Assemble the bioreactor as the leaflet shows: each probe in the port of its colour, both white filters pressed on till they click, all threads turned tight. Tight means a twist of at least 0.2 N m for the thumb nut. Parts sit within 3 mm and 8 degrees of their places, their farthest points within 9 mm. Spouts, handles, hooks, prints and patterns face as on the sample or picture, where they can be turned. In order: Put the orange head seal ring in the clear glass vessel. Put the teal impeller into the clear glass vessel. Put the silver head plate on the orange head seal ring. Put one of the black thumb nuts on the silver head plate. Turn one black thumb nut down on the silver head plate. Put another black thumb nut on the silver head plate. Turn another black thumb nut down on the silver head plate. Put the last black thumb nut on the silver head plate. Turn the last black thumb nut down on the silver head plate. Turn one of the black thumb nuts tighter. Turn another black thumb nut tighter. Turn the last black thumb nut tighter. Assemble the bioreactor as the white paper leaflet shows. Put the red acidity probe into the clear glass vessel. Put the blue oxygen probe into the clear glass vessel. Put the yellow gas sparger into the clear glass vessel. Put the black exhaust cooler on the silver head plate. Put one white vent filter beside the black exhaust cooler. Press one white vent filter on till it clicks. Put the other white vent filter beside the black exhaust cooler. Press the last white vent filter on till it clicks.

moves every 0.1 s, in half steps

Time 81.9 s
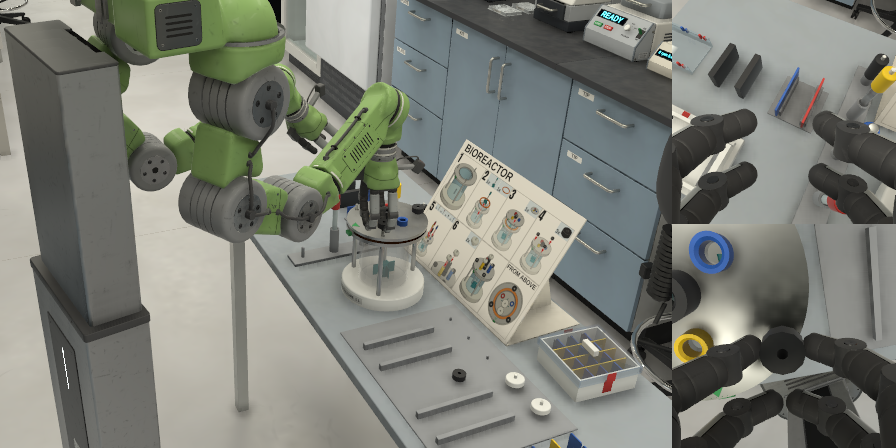C529 R522706622499600500524500403022t518481647i518519647m482509643r482491643e478667564 L495695693543575550576500435032t518524647i518476647m482475647r482524647e407675624

R498516499
R498514499
R498512499500504500500
R497508501500522500500
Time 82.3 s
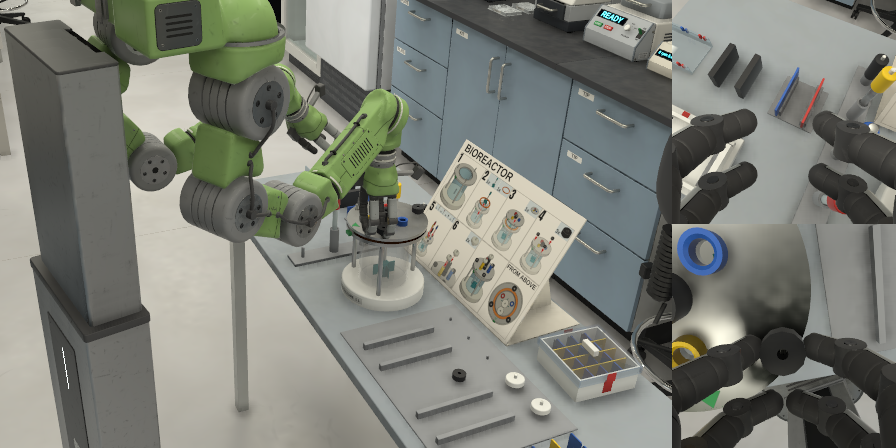C529 R521709622499600500523500403022t518481647i518519647m482509643r482491643e478669564 L495695693543575550576500435032t518524647i518476647m482475647r482524647e407675624

R498502506500546500500
R499502508500576500500t500508497i500487495m500498499r500502499
R500502513500602500500t500509497i500485495m500496499r500504499
R504502514501614498500t500511496i500484494m500494498r500506498
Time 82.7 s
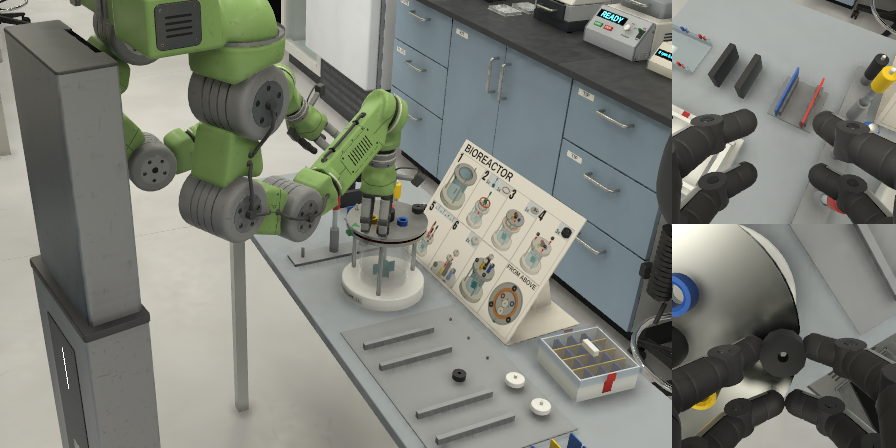C529 R521709624499600500472500404021t518481646i518518647m482507643r482493643e478667564 L495695693543575550576500435032t518524647i518476647m482475647r482524647e407675624

R506500513501616498500t500512495i500482493m500493497r500506497
R509500511502616501500t500513495i500480492m500492497r500507497
R512500508502616501500i500479491m500492496r500508496
R513500506500616500500
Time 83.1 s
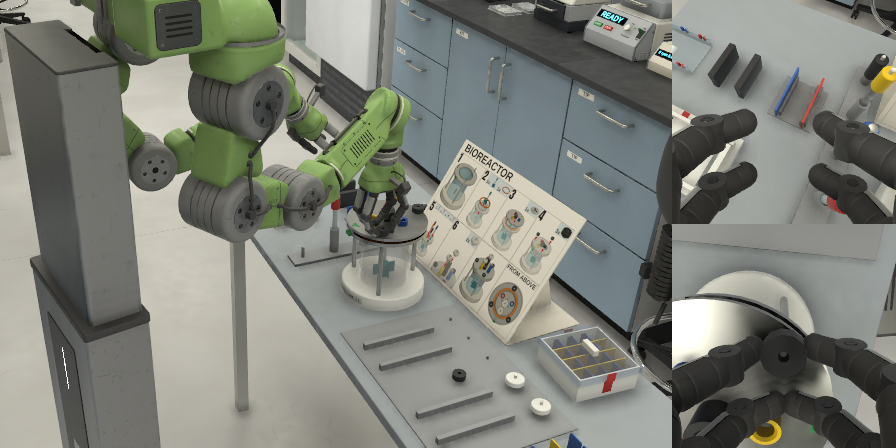C529 R524709627500600501409500458020t518482646i518518646m482506643r482494642e479662566 L495695693543575550576500435032t518524647i518476647m482475647r482524647e407675624

R514500503500616500500i500479492
R515500501501616498500
R514500496501616498500
R513500492501616498500e504490499
